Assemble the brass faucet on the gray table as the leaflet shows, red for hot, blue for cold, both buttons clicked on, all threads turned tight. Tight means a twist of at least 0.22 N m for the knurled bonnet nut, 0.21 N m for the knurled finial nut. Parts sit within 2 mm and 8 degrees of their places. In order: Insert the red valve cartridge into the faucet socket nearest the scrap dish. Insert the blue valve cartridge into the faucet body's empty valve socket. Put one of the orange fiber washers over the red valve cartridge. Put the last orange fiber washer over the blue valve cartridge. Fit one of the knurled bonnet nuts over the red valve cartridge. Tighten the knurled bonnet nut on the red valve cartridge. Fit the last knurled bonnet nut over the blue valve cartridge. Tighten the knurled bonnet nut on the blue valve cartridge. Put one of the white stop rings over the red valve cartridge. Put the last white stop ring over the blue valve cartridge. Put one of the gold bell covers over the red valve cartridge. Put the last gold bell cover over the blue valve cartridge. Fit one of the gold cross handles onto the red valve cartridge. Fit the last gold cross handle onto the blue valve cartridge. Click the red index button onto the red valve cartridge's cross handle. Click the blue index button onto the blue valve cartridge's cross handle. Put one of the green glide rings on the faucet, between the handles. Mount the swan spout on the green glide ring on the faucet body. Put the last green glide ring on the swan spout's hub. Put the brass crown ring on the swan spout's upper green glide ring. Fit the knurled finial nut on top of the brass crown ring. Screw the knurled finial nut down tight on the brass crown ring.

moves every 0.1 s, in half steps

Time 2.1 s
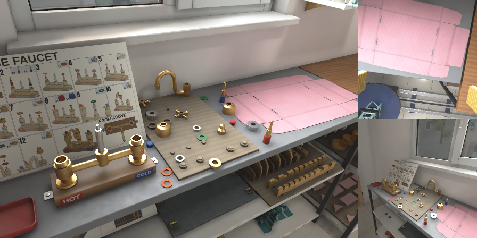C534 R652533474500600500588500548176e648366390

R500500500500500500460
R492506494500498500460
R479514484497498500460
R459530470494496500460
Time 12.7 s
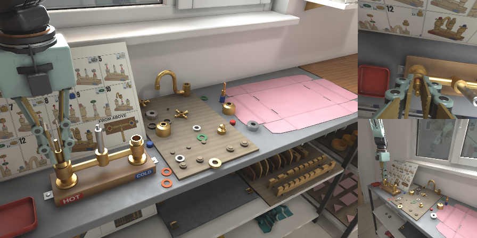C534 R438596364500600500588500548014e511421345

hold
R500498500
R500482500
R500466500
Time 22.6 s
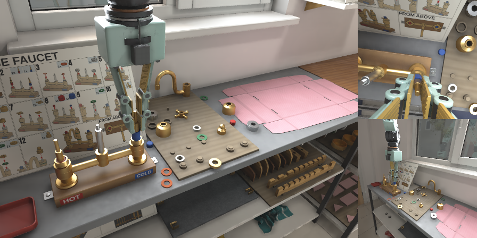C534 R478590386500600500588500548013e531403362

R500530500
R500528500
R500522500
R500512500
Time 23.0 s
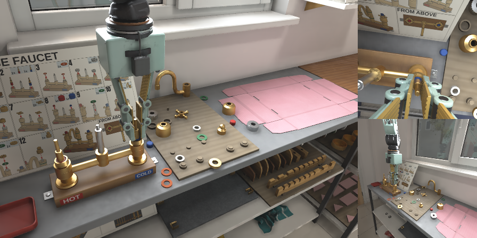C534 R478596386500600500588500548013e528407363

hold
hold
R500502500500500500510
R500502500500500500507
hold
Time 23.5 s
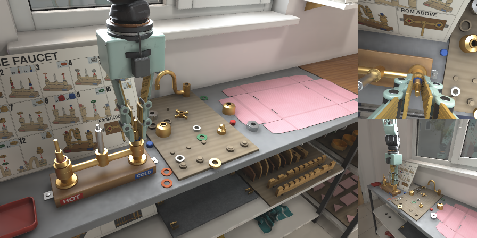C534 R478596386500600500588500548022e528407363

hold
R500496500
R500482500
R500468500
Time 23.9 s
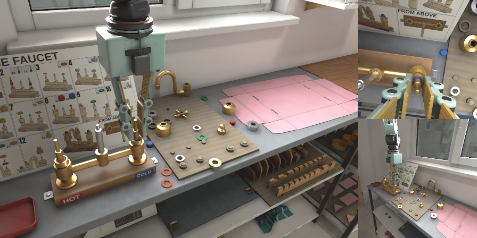C534 R478594386500600500588500548020e529406363

R500454500
R500448500
R503450500
R506456497499500499518
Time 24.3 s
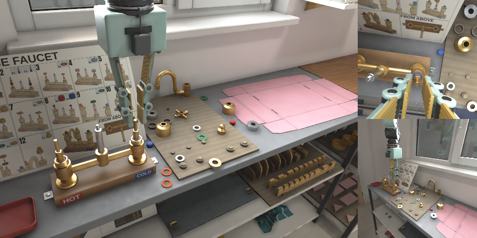C534 R478584386500600500588500548020e534399360

R517466486499504499500
R530476473499510499500
R540498463500518500500
R545522461500526500500
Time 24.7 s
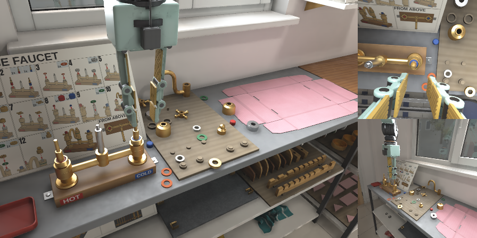C534 R485581380499600500592501539038e539393357

R547544459499532499500
R545558461499536499500
R540570466499536499500
R535572470499536499500
